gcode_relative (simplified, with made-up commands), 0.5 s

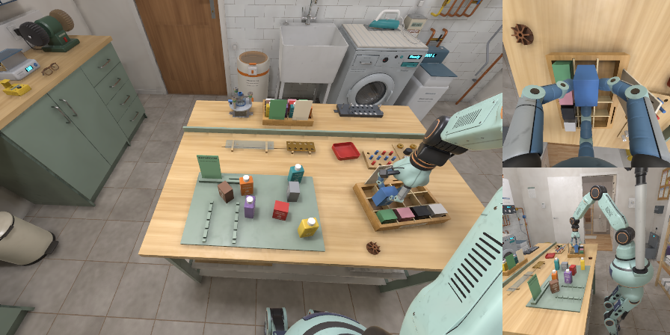R 415 -233 117, 0 0 -100, 94 -34 0, 39, tips 0 -27 146, 24 13 146, -23 13 146. Base. Camera 47 214 683, 62 3 -78, 5 -100 0

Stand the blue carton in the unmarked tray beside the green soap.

G91 G1 X-0.3 Y0.8 Z-33.9 A-0.3 B0.4 C-0.8 S23.9
